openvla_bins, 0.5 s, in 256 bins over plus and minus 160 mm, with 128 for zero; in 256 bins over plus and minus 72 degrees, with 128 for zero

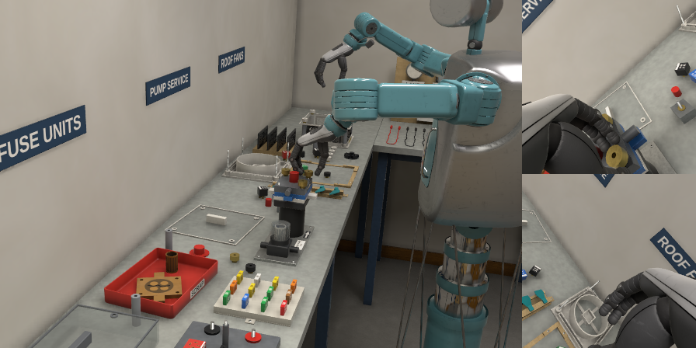R 235 -304 2048, -4 95 32, -100 -4 -2, 36, tips 14 21 124, 24 72 125, 6 73 125. L 133 -10 1673, -5 94 33, 97 12 -19, 29, tips 15 -25 124, 24 -69 125, 7 -69 125. Base. Camera 699, 4 -95 -32

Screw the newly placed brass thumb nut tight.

128 128 128 128 128 128 96 128 128 128 128 128 128 128 128 128 127 129 129 133 40 98 70 128 126 128 128 130 128 128 128 128 128 128 128
